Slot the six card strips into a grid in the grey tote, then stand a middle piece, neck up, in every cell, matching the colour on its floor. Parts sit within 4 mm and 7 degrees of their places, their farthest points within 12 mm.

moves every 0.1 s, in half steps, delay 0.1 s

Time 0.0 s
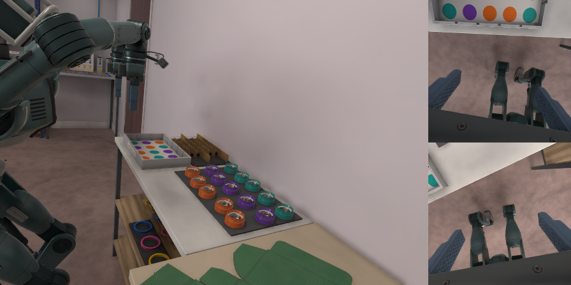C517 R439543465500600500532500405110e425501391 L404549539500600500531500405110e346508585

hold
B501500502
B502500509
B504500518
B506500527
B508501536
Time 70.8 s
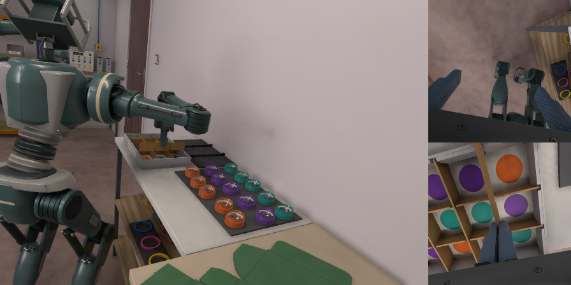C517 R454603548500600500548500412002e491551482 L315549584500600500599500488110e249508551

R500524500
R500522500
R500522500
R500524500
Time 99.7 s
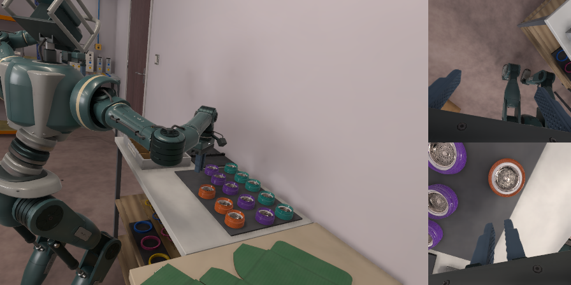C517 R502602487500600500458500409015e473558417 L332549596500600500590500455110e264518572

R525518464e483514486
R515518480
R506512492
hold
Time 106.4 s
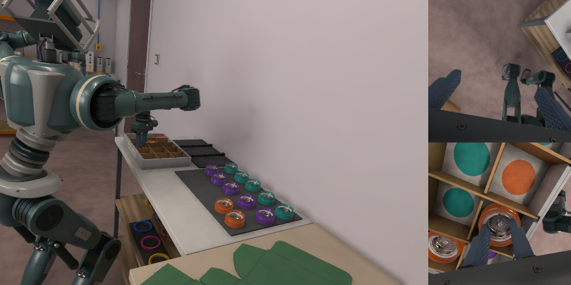C517 R426615563500600500458500409028e480540514 L332549596500600500590500455110e264518572

hold
hold
hold
R500506500500500500494
hold
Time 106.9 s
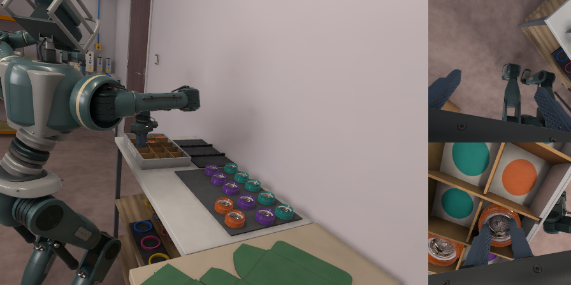C517 R426615563500600500458500409027e480540514 L332549596500600500589500455110e264518572

hold
hold
R502502499e497494503
R502488499
R502472499500500500494
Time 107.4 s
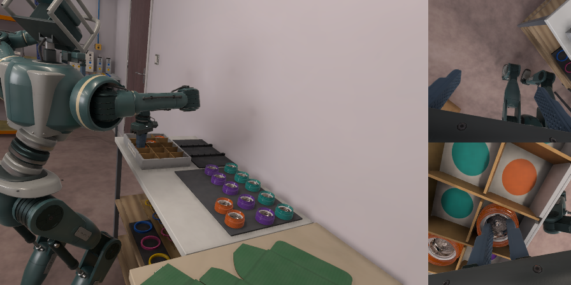C517 R426615563500600500458500409021e480539514 L332549596500600500589500455110e264518572

R503452497
R511444488
R536450459
R562466433
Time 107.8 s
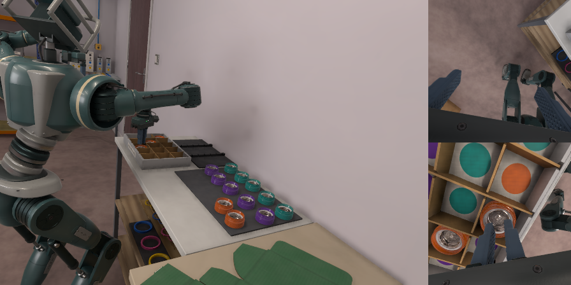C517 R427605561500600500458500409015e483534508 L332549596500600500590500455110e264518572

R576482419
R576494416e544502383
R578498415e534508378
R578500415e526516372
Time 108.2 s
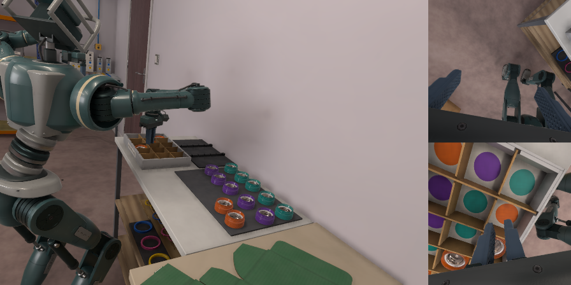C517 R443602544499600501458500409015e492535484 L332549596500600500590500455110e264518572

R578500415
R578502415
R578502415
R579502416
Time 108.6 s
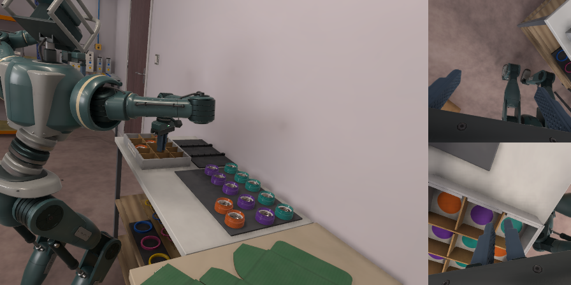C517 R459602527499600501458500409015e493541456 L332549596500600500589500455110e264518572

R579500416
R580500415
R579500414
R578500415e447540411
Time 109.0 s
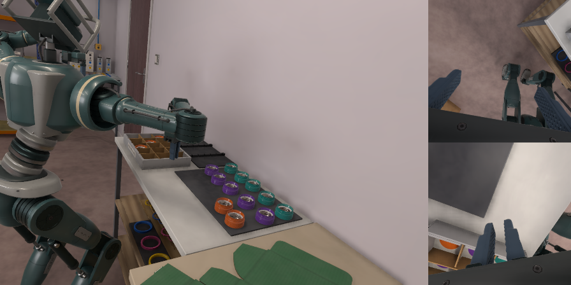C517 R476602509499600501458500409015e484550431 L332549596500600500589500455110e264518572

R578502415e446538423
R579502416e449536438
R579500416e452528449
R577500418e457520458
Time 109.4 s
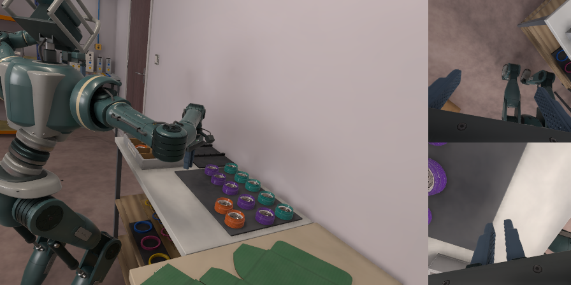C517 R492602491499600501458501409015e473557417 L332549596500600500590500455110e264518572

R578500415e464514470
R578500415e470510473
R577500418e479504481
R574502420e487492487
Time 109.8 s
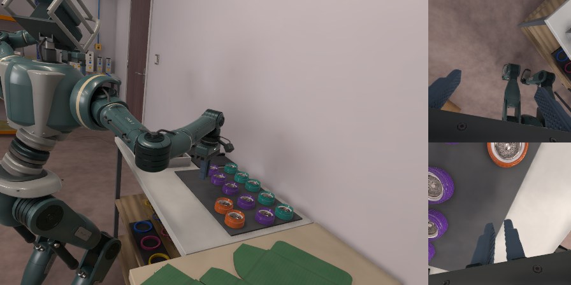C517 R508602474499600501458501409015e466559411 L332549596500600500590500455110e264519572

R563504432e492482491
R550510448
R533516468
R519518482
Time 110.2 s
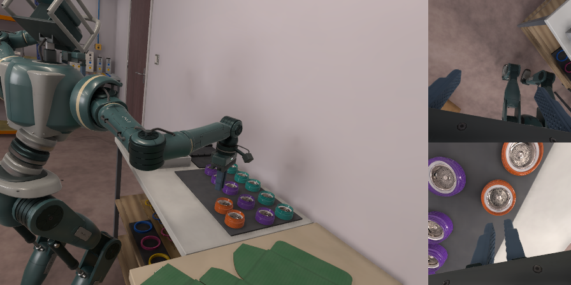C517 R520603461500600501458501409015e465557409 L332549596500600500589500455110e264518572

R506512492
hold
hold
R507516499
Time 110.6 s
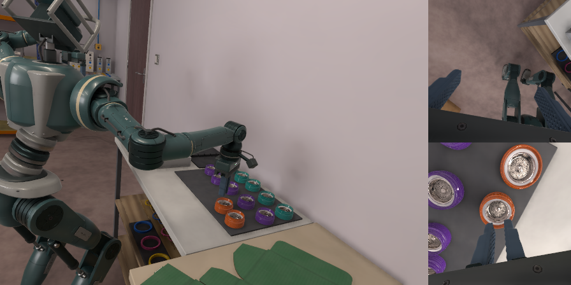C517 R522605459500600501458501409015e465557409 L332549596500600500590500455110e264518572

R513530497
R513534497
R509530498
R504526499e503506503
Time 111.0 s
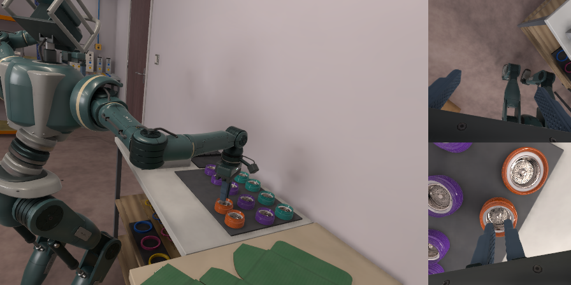C517 R524611458500600501458500409015e466556410 L332549596500600500589500455110e264518572

R503522500500500500518e504508505
R501514502
R500508500
hold
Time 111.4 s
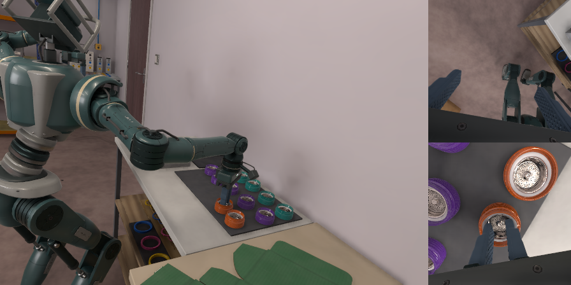C517 R525615459500600501458501409027e466557410 L332549596500600500589500455110e264518572

hold
hold
hold
R500478500
R498452501
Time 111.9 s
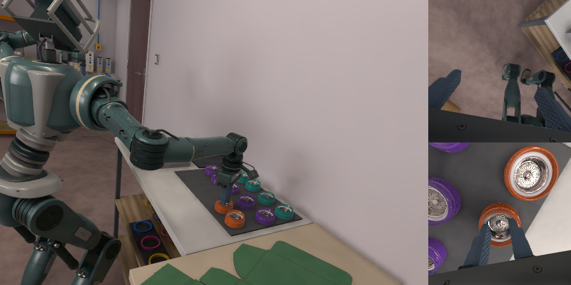C517 R525613459500600500458500409027e466557410 L332549596500600500589500455110e264518572

R493424514e505494503
R483416530e509498508
R468438558e518496516
R454472582e525490521
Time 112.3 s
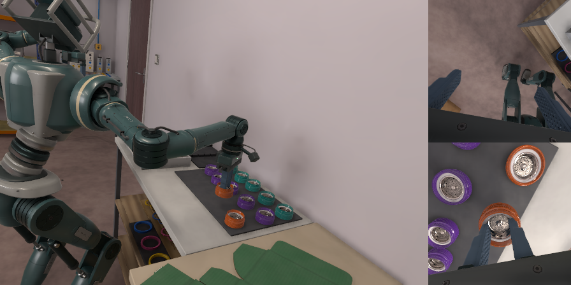C517 R521598465500600501458501409028e468556412 L332549596500600500589500455110e264518572

R447492596e529488525
R445498597e535492536
R447500599500500500500
R447502599
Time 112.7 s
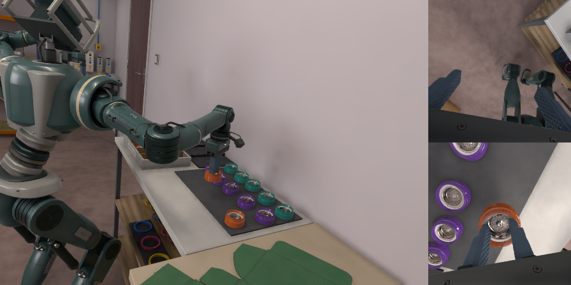C517 R510597485500600500458500409028e475554419 L332549596500600500589500455110e264518572

R445500597
R445500597
R445500597
R447500596
